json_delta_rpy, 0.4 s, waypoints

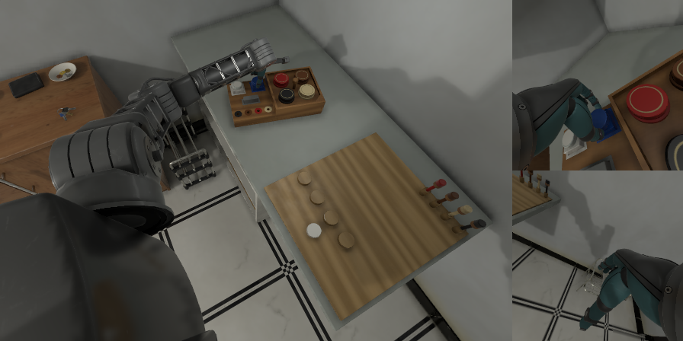R 368 -465 929, 0 0 -100, 100 0 0, 96, tips 15 -12 123, 21 106 124, 4 106 125, -13 107 122. L 416 754 834, 1 1 -100, -8 -100 -1, 23, tips 7 -20 124, 21 -71 125, 6 -45 69, -10 -42 62. Base. Head 72 64. Camera 179 59 1501, 14 42 -90, 95 -31 0

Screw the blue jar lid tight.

{"right": {"position": {"x": -0.3, "y": 0.1, "z": -0.1}, "thumb": {"thumb_x": 0.0, "thumb_y": 0.1, "thumb_z": 0.0}, "index": {"index_x": 0.0, "index_y": -0.1, "index_z": 0.0}, "middle": {"middle_x": 0.0, "middle_y": -0.1, "middle_z": 0.0}, "ring": {"ring_x": 0.0, "ring_y": -0.1, "ring_z": 0.0}}, "left": {"position": {"x": -0.5, "y": 0.1, "z": -0.2}, "grip": 0.00, "thumb": {"thumb_x": -2.7, "thumb_y": -24.1, "thumb_z": -1.8}, "index": {"index_x": 4.1, "index_y": 20.0, "index_z": -4.7}, "middle": {"middle_x": 0.0, "middle_y": 0.0, "middle_z": -0.8}, "ring": {"ring_x": 0.0, "ring_y": 0.0, "ring_z": 0.1}}, "base": {"forward": 0.2, "left": 0.0, "turn_left": 0.0}, "head": {"pan": -0.1, "tilt": 0.0}}
